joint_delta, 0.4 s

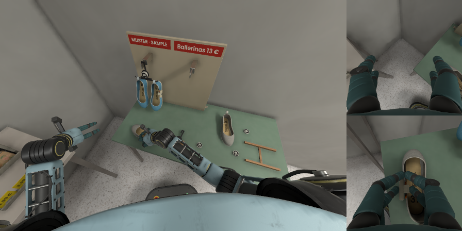R joints 8 0 -46 91 11 -51 83, 439 124 66, 44 56 -70, 78 -62 0, 0, tips 19 -5 131, 19 8 131, -19 18 131, -19 -18 131. L joints -20 16 20 136 13 -76 104, 431 391 201, 67 21 -71, 31 -95 0, 112, tips 19 66 131, 19 -66 131, -19 -66 131, -19 66 131. Torso joints 666. Base. Camera 124 -8 688, 58 -7 -81, -12 -99 0

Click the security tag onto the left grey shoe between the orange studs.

R499500500496500505499500t500498500i500501499m500497499r500503499 Lm500500500r500500500 B500500500
